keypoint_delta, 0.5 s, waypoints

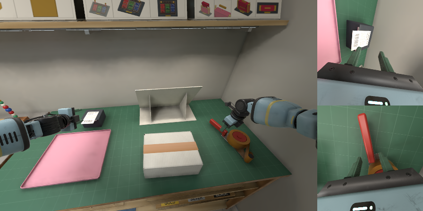R 417 564 482, -8 99 15, 89 0 46, 50. L -455 464 492, -5 53 85, -5 -85 52, 52. Base. Camera 627, 0 62 78, 100 0 0

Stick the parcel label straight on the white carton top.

R479463483525502500470497507 L500500500 B500500500
